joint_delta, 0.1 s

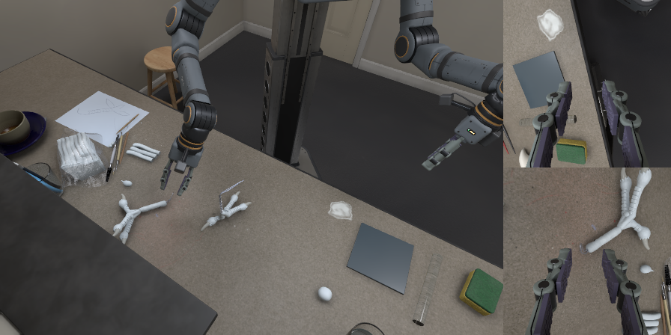R joints -14 40 96 9 -72 29, 405 -509 859, 20 -45 -87, -35 -86 37, 36. L joints 28 2 81 20 -111 37, 543 160 977, -5 -29 -95, -53 82 -22, 36. Torso joints 843. Camera 911 -409 1535, -61 15 -78, 21 98 2

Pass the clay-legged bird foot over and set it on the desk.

R533463441467522477464 L499500503501499501500
